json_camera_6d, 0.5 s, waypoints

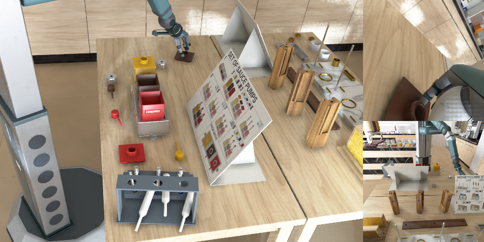R 16 -331 1799, 21 83 52, 43 -56 71, 18, tips 15 23 124, 15 68 125, 6 43 74. Base. Camera 1723, 7 -77 -64
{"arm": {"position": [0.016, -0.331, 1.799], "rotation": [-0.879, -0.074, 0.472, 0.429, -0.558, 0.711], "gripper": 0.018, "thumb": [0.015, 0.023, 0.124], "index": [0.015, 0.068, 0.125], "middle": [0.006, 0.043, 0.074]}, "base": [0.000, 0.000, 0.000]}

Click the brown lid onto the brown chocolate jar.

{"arm": {"position": [0.016, -0.331, 1.799], "rotation": [-0.848, -0.188, 0.496, 0.513, -0.526, 0.678], "gripper": 0.002, "thumb": [0.016, 0.035, 0.121], "index": [0.016, 0.057, 0.123], "middle": [0.006, 0.044, 0.068]}, "base": [0.000, 0.000, 0.000]}
